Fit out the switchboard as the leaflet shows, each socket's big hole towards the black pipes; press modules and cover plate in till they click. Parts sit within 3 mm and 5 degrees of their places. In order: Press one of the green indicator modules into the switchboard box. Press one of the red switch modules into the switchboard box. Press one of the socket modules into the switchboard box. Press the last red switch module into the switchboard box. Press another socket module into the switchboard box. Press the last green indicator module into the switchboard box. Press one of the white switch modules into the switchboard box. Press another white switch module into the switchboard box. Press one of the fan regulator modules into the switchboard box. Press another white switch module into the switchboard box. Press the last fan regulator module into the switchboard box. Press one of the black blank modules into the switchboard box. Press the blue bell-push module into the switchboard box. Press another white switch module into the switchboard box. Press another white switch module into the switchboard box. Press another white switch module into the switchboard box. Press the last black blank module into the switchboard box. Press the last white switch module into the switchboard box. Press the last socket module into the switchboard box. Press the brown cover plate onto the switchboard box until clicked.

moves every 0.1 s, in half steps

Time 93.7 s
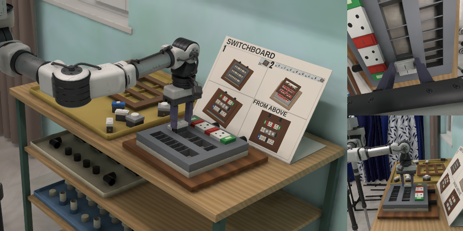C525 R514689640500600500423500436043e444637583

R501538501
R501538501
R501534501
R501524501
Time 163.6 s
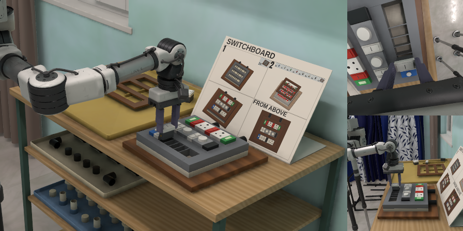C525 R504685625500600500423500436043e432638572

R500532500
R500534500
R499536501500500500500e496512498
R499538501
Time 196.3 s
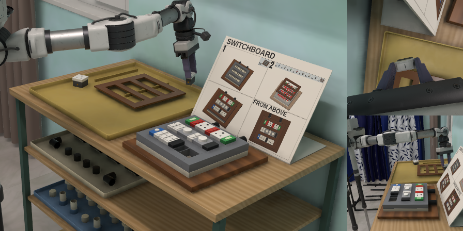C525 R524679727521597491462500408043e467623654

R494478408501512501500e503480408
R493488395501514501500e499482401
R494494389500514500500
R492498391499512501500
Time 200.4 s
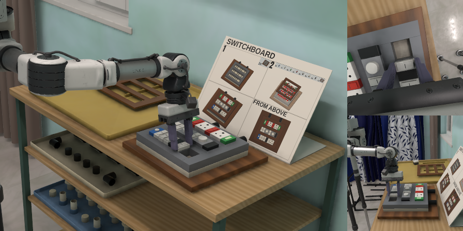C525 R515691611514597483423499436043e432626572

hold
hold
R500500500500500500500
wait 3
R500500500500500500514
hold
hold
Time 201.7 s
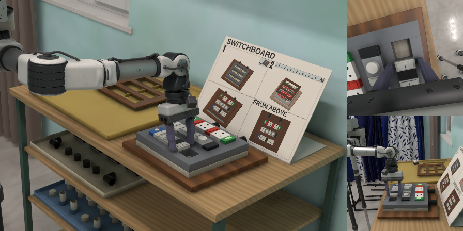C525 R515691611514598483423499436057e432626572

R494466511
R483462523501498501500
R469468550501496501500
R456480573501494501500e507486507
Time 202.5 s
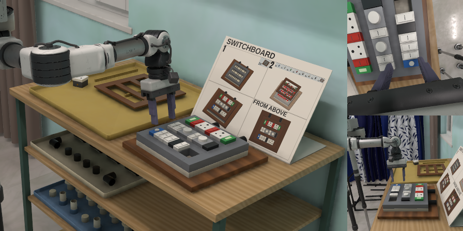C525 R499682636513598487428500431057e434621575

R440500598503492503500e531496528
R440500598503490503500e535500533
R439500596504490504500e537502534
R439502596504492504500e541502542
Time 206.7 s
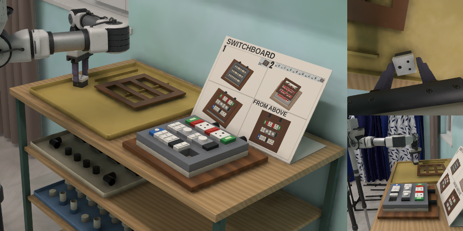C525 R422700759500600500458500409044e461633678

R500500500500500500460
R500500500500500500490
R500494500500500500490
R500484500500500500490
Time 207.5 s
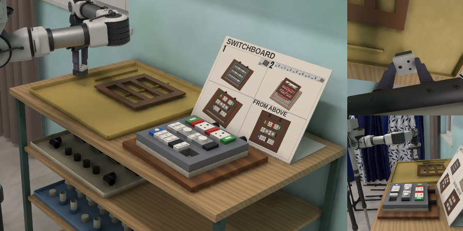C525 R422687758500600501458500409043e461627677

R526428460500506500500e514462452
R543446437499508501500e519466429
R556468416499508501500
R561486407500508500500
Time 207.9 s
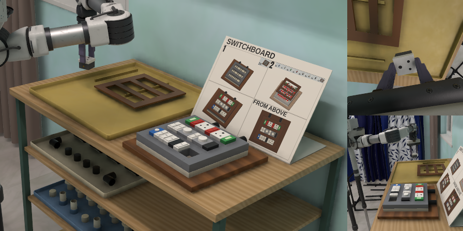C525 R432677743500600500453500412043e465621663

R563496402500508500500e515498386
R563500402499508499500e508498387
R563500402497508500500e501502385
R564500404499508501500e494508386
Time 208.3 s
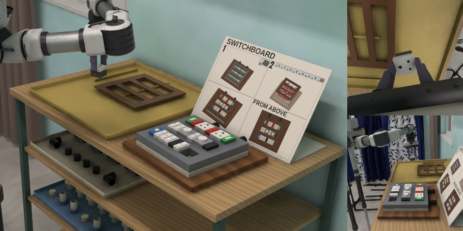C525 R444677723500600500448500415043e467621639

R565500402500508500500e485508386
R564500401500508500500e477504389
R563500402499508499500e472508395
R563500402499508499500e466508401
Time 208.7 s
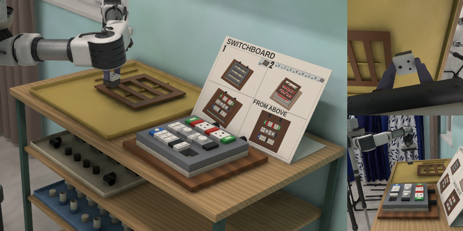C525 R458677702500600501443501418043e462623615

R563500402500508500500e460504406
R564500401499508501500
R564500401499508501500
R563500402499508499500e454510426
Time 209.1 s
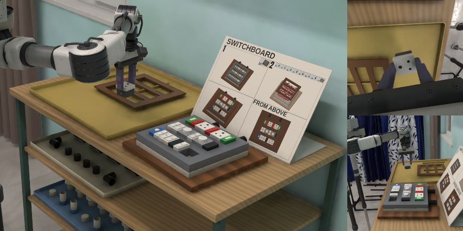C525 R471677682499600500439500421043e454625596

R563500402499508499500e453504434
R563500402499508499500e453502440
R563500402500508500500e456502448
R563500402500508500500e458504454
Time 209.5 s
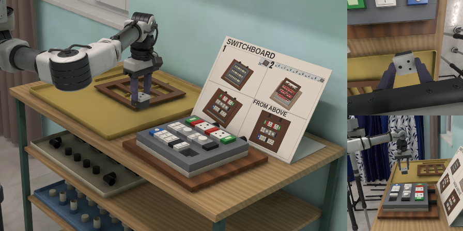C525 R484677661500600500434500425043e444626583

R563500402500508500500e463504463
R560500402499508499500e466508466
R560500402499508499500e470502473
R563502402500508500500e475500479
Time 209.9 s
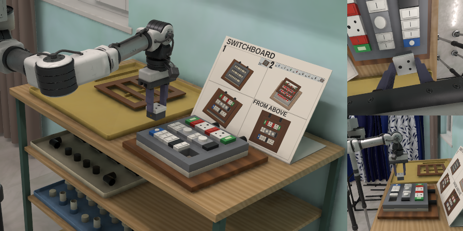C525 R497677641500600500430500429043e436627576

R563502402500508500500e485506487
R561498404499508499500e486504488
R561502404499508499500e492498494
R561504404500508500500
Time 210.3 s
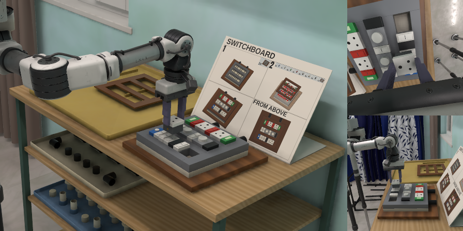C525 R510677620500600500426500433043e434628573

R558504412500508500500
R549508426499506499500
R535512446499504499500e508500506
R521514467
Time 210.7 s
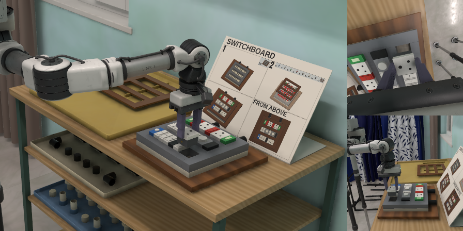C525 R519679606500600500423500436043e435629574

R511510485499502499500
R504506496
hold
R500500500
hold
R499502501
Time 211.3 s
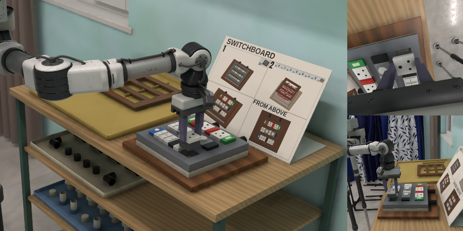C525 R520680605500600500423500436043e435630574

R500508503
R500516503
R500522503
R501526501
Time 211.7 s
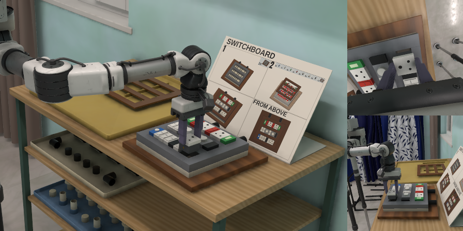C525 R520683605500600500423500436043e435631574

R500528500
R500530500
R500534500
R499538501e500516500
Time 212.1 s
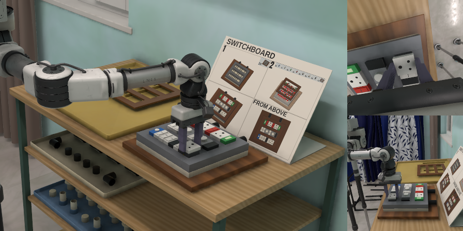C525 R520689605501600500423500436043e435635574

R499538501e500512500
R499536501
R499526501
R499520501
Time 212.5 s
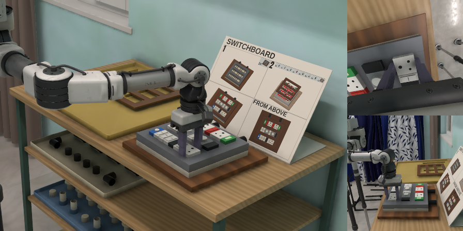C525 R520691605501600500423500436043e435635574

R499508501
R499504501
R499502501
hold
hold
R500500500500500500500
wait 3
R500500500500500500514
hold
hold
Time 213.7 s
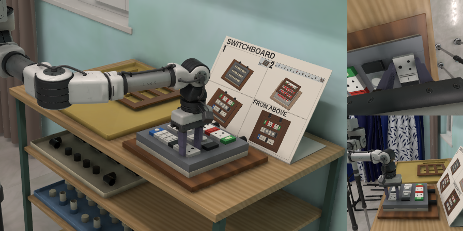C525 R520691605500600500423500436043e435635574

hold
hold
hold
R500496500
R499490501
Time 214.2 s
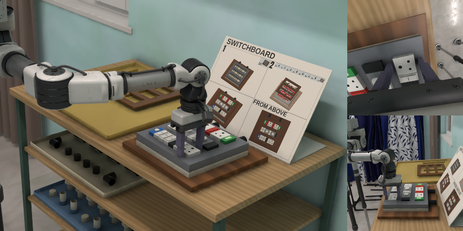C525 R520691605500600500423500436057e435635574

R498478504501500501500
R497466511
R493462525500500500540
R485468552500500500540
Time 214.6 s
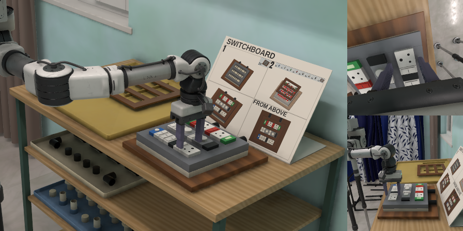C525 R519685607500600500423500436057e435633575

R479478578500500500540e512488510
R474488597500500500540e516488515
R473496604500500500537e520492519
R470500606
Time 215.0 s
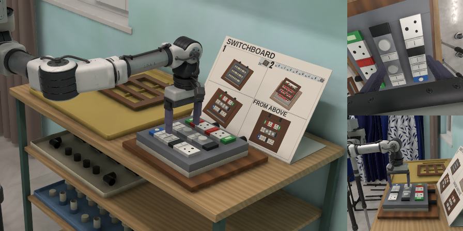C525 R514682626500600500423500436099e439631577

R471498608
R471500608
R471500608e535494538
R470500606500498500500
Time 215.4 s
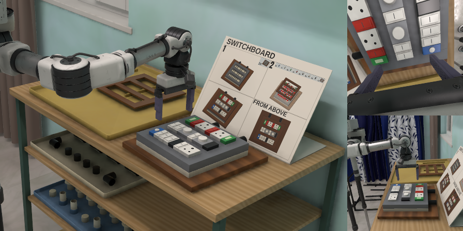C525 R508682649500600500423500436107e445631584

R471500605
R471500608
R471500608e540496558
R470500606e540494564
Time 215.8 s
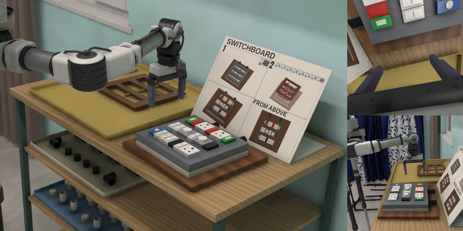C525 R502682671501600500423500436107e454630595

R470500606e538494568
R470500606501498501500e536500572
R471500608e535496579
R471500608
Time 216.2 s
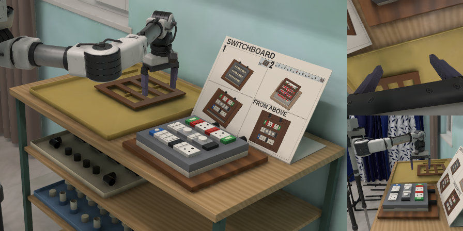C525 R496682693500600500424500435107e461629611

R470500606
R470500606
R470500606e519496589
R470502606e514494593
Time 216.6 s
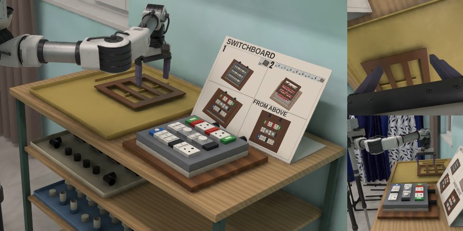C525 R490682716500600500424500435107e467629629

R470504606e509496592
R470512603500498500500e504506596
R473520592e499510585
R478534571500500500500e497516568
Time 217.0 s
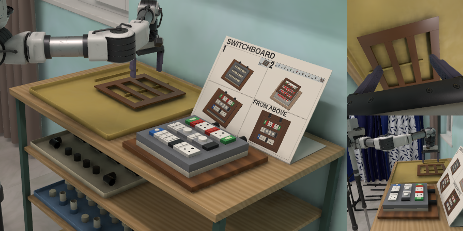C525 R484684737500600500424500435107e468630649

R486538548e497518544
R493532525
R497524508
hold
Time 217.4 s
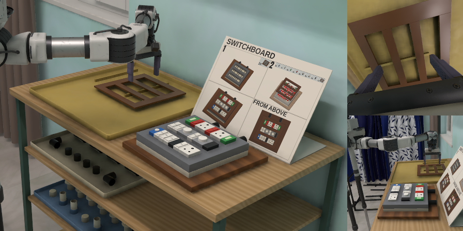C525 R482691744500600500424500435107e467633655

R501504499
hold
R500500500
R500502500
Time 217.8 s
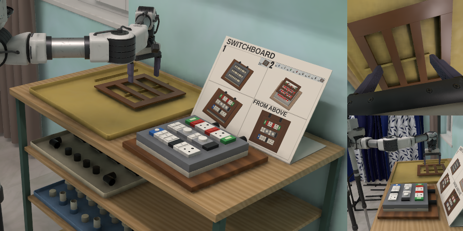C525 R482692744500600500424500435107e467633655

R499506499
R497518497
R497530494
R496542493500498500500
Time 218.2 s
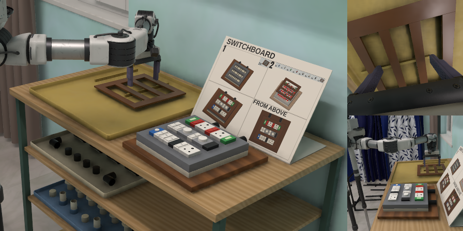C525 R481696743500600500424500435107e467636654

R497546494
R497542497
R499528499e500506500
R500516500
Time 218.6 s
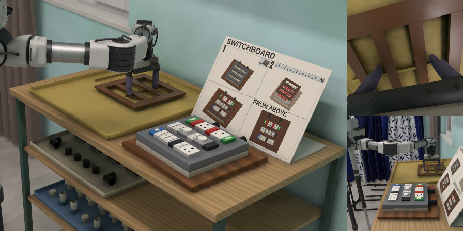C525 R481704742500600500425500434107e467640653

R500506500
hold
R500500500500500500460
R500500500500500500460
R500500500500500500460
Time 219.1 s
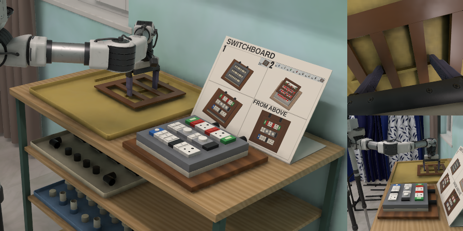C525 R481704742500600500425500434100e467639654

R500500500500500500460
R500500500500500500490
R500500500500500500490
R500500500500500500490
R500494500
R500484500
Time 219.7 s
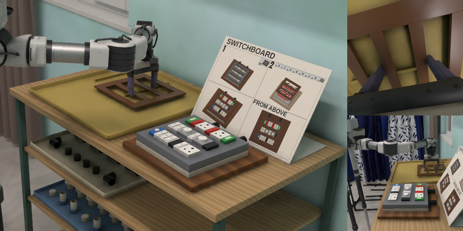C525 R481704742500600500425500434093e467639654

R500468500
R500452500
R500436492
R504426480
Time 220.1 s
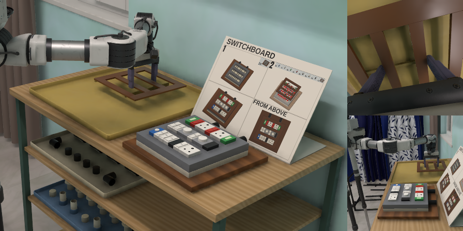C525 R481695742500600500425500434093e467635653

R507430461
R510442442e501466442
R515462424500502500500e500474429
R517478409e497486416
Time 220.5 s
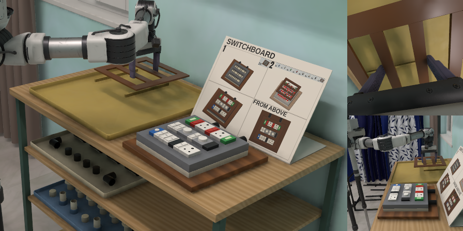C525 R483683731500600500424500435093e468629642

R520490400e492496405
R523496398e487498409
R527498399e483498413
R531500401
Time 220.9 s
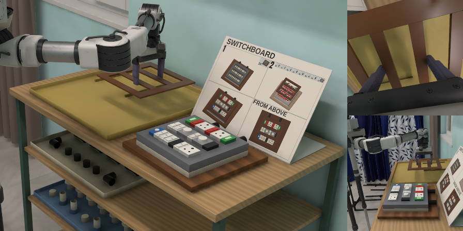C525 R487682709500600500424500435093e465629622

R536498403
R538498403500502500500e475502428
R540500404e472498431
R541500406e470500435
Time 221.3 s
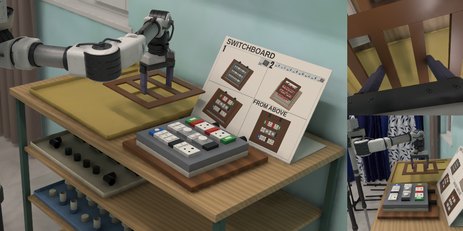C525 R495682689500600500424500435093e460629606

R544500406e470504441
R544498406e471500448
R544500406e472502455
R547500406e474502456
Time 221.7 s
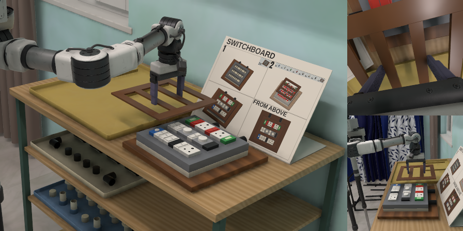C525 R504682669500600500424500435093e453630595

R545500407500502500500e475500463
R544498406e476498465
R544502406e480506472
R545496407e480496475
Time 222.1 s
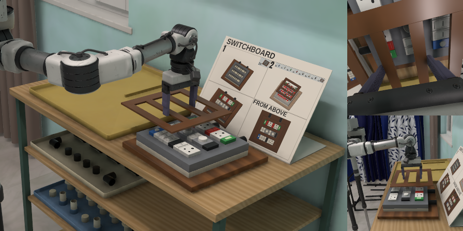C525 R514681650500600500423500436093e448630588

R542506410e484502479
R542504416e488502487
R534506428e491500490
R525512442500502500500
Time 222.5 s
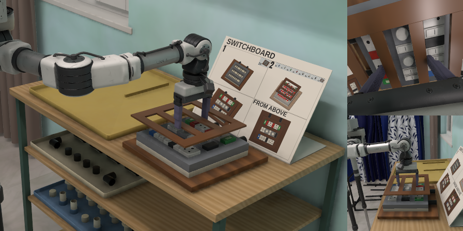C525 R522683632500600500423500436093e446631585

R519508464
R511512479
R506508492
hold
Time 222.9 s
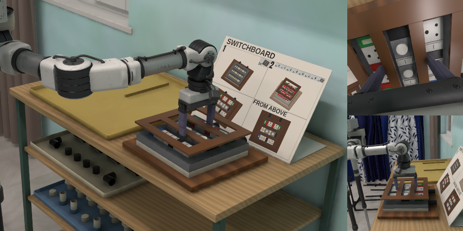C525 R525685626500600500423500436093e445632584

hold
hold
R500500500
R500504500
R500512500
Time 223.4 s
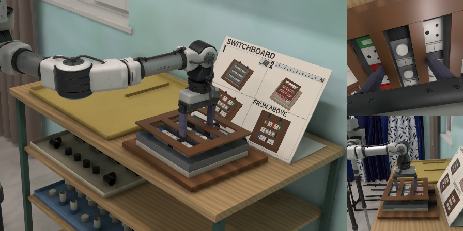C525 R525686626500600500423500436093e446632584

R500516500500498500500
R500514500
R500508500
hold
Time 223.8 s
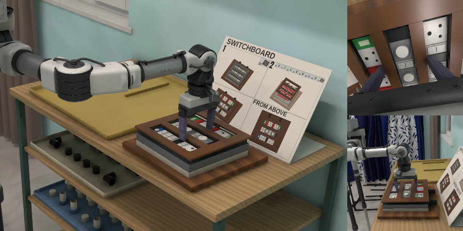C525 R525689626500600500423500436093e446634584

hold
hold
R500500500500500500510
R500500500500500500506
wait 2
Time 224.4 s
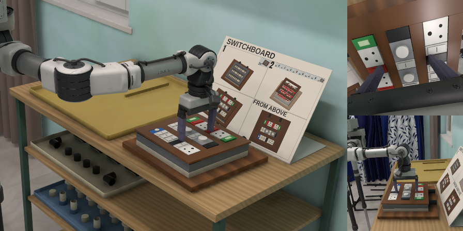C525 R525689626500600500423500436103e446634584

hold
hold
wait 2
R500498500
R500496500500500500461
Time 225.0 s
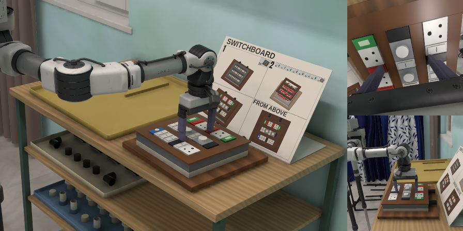C525 R525688626500600500423500436092e446634584

hold
hold
hold
R497500503
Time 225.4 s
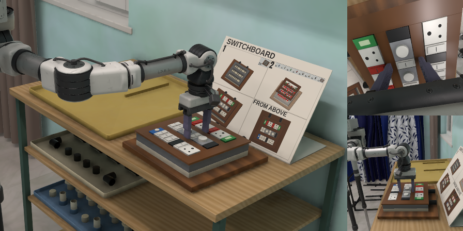C525 R525688626500600500423500436060e446634584

R490506512
R482514519500502500500
R487520515
R494522505e497502497
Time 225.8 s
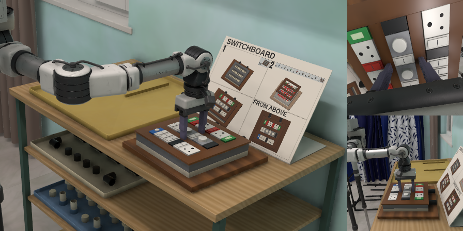C525 R523690629500600500423500436060e445636584

R499524501e500506500
R499532501e500514500
R499534501
R499530501
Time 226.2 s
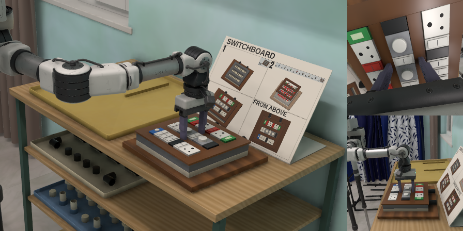C525 R523691629501600499423500436060e445635584

R499518501
R499506501
R499504501
R499502501
hold
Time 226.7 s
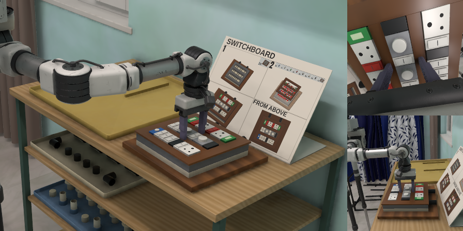C525 R522691629500600500423500436060e445635584

hold
R501496501
R501488501500500500540
R500470500500500500540
R500456500500500500540
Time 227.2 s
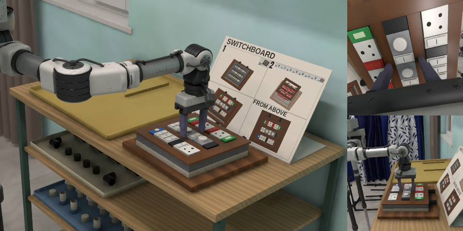C525 R523688629500600500423500436060e445634584

R497444500500500500540e501470501
R493438501501500501540e496462498
R486434499
R479436500500500500500
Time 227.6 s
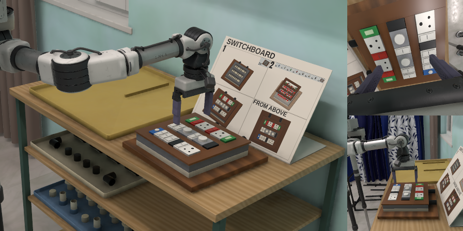C525 R521675629500600500423500437110e444627583

R470438503
R463440504
R456440505e480470483
R453442505e475466482
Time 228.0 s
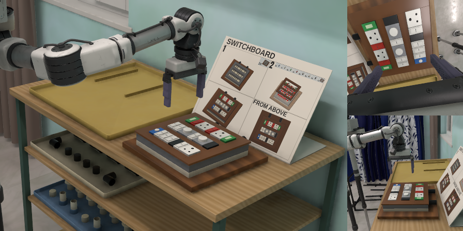C525 R514662630500600500423500437110e440621580

R457450504e472456485
R466460504e474452489
R476472503e480464493
R484484501e487480495
